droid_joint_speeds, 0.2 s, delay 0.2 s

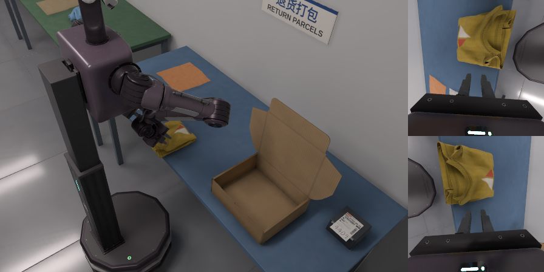R joints 67 31 -132 137 -53 -90 89, 243 -110 924, 60 11 -79, 80 -1 60, 22. L joints 51 38 -113 136 -63 -90 81, 243 90 930, 57 -10 -81, -82 -1 -57, 22. Torso joints 848. Base. Camera -325 -1075 2042, 45 55 -70, 79 -61 4

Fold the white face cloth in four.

[0.22, 0.03, 0.02, 0.02, -0.06, 0.27, 0.07, 0.72, 0.11, 0.09, 0.13, 0.01, -0.03, 0.25, -0.07, 0.72, 0.000, 0.000, 0.000, 0.00]
